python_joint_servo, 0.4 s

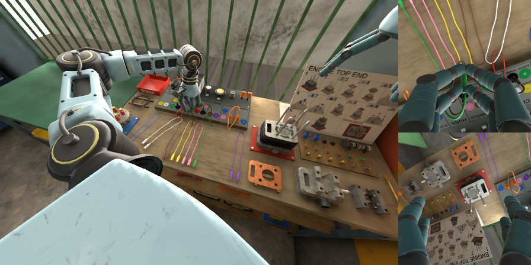R joints 126 -11 -126 24 -38 107 121, 548 -25 1228, 0 0 -100, 0 100 0, 112, tips 19 -66 131, 19 66 131, -19 66 131, -19 -66 131. L joints 97 78 -103 102 -87 90 116, 421 402 952, -11 -1 -99, -5 100 -1, 0, tips 19 7 130, 19 -6 130, -19 -10 131, -19 9 131. Torso joints 709. Base. Head 43 54. Camera 108 52 1400, 43 40 -81, 68 -74 0
right.servo_j([2.197, -0.200, -2.205, 0.411, -0.658, 1.872, 2.119])
right.gripper.move(0.112)
right.move_thumb(0.019, -0.066, 0.131)
right.move_index(0.019, 0.066, 0.131)
right.move_middle(-0.019, 0.066, 0.131)
right.move_ring(-0.019, -0.066, 0.131)
left.servo_j([1.701, 1.364, -1.792, 1.780, -1.510, 1.567, 2.030])
left.gripper.move(0.000)
left.move_thumb(0.019, 0.007, 0.130)
left.move_index(0.019, -0.006, 0.130)
left.move_middle(-0.019, -0.010, 0.131)
left.move_ring(-0.019, 0.009, 0.131)
torso.move(0.709)
base.move(0.000, 0.000, 0.000)
head.move(0.744, 0.938)

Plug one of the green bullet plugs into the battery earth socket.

right.servo_j([2.196, -0.199, -2.206, 0.410, -0.658, 1.872, 2.117])
left.servo_j([1.659, 1.570, -1.771, 1.807, -1.679, 1.165, 1.843])
left.move_thumb(0.019, 0.006, 0.129)
left.move_index(0.019, -0.003, 0.129)
left.move_middle(-0.019, -0.004, 0.129)
left.move_ring(-0.019, 0.003, 0.129)
